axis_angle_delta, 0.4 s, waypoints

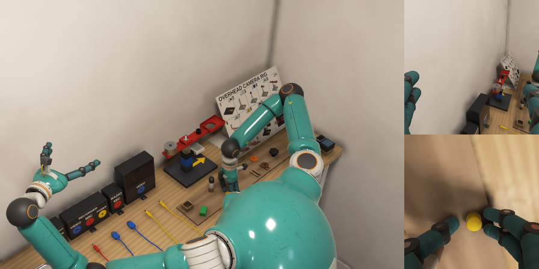R 335 -212 25, -1 -1 -100, -97 25 0, 30, tips 0 -24 145, 12 23 147, -12 23 146. L 465 343 472, 50 -87 -7, -87 -49 -12, 126, tips 0 75 145, 12 -74 147, -12 -74 147. Base. Camera -445 738 1297, 55 -56 -62, -70 -71 2

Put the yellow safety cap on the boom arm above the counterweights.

right position: 0.0 0.0 0.0; rotation: 0.92 0.40 0.05 0.5; gripper: 2.1; thumb: 0.0 0.4 0.0; index: 0.0 -0.5 0.0; middle: 0.0 -0.4 0.0
left position: 0.0 0.0 0.0
base: 0.0 0.0 0.0
